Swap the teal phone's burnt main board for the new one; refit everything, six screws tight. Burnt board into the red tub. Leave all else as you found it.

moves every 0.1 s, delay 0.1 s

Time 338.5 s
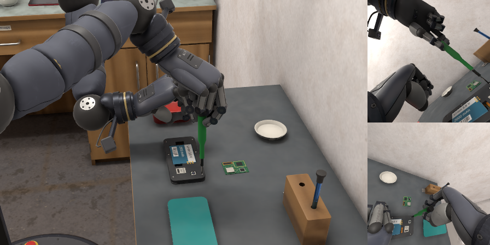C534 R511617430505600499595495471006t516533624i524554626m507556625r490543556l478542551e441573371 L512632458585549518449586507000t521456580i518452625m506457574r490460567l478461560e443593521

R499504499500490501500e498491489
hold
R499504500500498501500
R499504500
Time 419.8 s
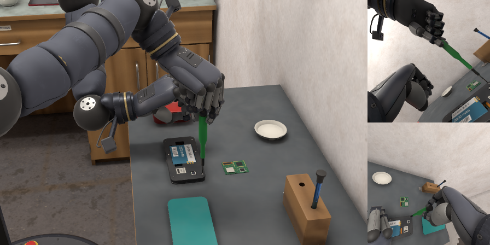C534 R511617429504600497591495459002t516535624i516559625m506545563r490543556l478542550e442574372 L512632458585549518449586507000t521456580i518452625m506457574r490460567l478461560e443593521

hold
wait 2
R500499500
R500497500
R499497499
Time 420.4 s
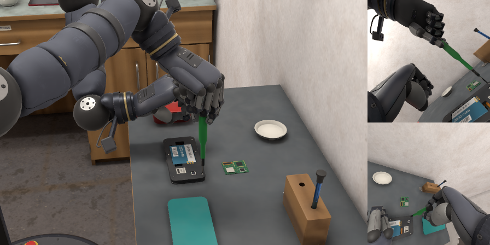C534 R511617429504600497591495459002t516535624i516559625m506545563r490543556l478542550e442574373 L512632458585549518449586507000t521456580i518452625m506457574r490460567l478461560e443593521

hold
R499500500
hold
R500501500
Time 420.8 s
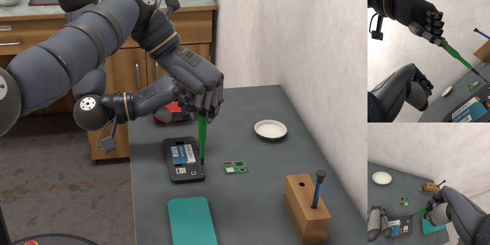C534 R511616429504600497591495459002t516535624i516559625m506545563r490543556l478542550e442574372 L512632458585549518449586507000t521456580i518452625m506457574r490460567l478461560e443593521

hold
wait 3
R500500501
R500501501
R500502500
